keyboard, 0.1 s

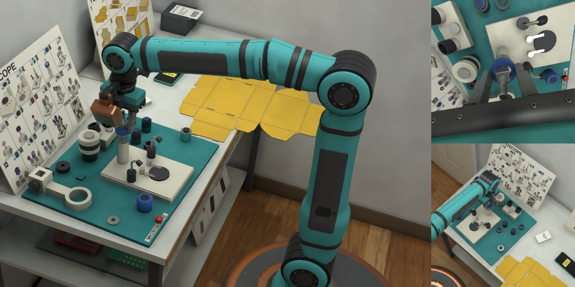R -153 1000 1306, 0 100 0, 92 0 -39, 41. Camera 1158, 6 62 78, 100 -10 0

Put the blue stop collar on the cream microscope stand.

> f2 x10
